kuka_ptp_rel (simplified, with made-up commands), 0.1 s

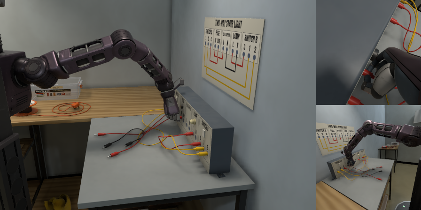R joints -35 119 -22 74 -63 49 -27, 337 -637 858, 46 -14 -88, -86 -30 -41, 0, tips 13 30 90, 15 48 92, 6 38 53, -9 36 47, -18 35 42. Torso joints 601. Base. Camera -782 -731 1309, 93 15 -32, 16 -99 0

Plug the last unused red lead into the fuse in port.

PTP_REL {A1 0.13, A2 0.07, A3 -0.15, A4 0.19, A5 -0.04, A6 -0.07, A7 0.12}
GRIP(0.0)
